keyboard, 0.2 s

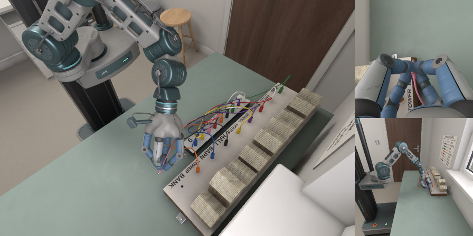R -75 562 253, -14 77 -62, 17 64 75, 6, tips 0 -10 153, 8 0 152, 0 15 156, -15 0 156. Camera 1404, -4 80 60, 100 5 0

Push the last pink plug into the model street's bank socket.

> d4 r5 s3 i7 e2 l4 x6
